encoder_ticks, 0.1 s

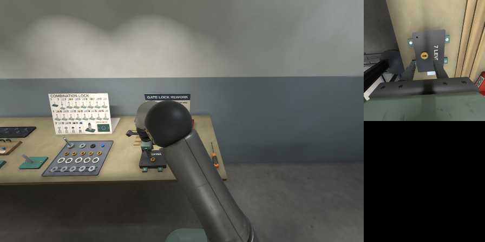R joints -45 38 -11 95 9 48 118, 480 331 119, 0 0 -100, 100 3 0, 48. Torso joints 529. Camera 17 151 749, 76 1 -65, 1 -100 0
1535,2479,1920,3133,2152,2590,3393,48,529

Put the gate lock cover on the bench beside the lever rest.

1538,2499,1924,3135,2157,2568,3390,48,529
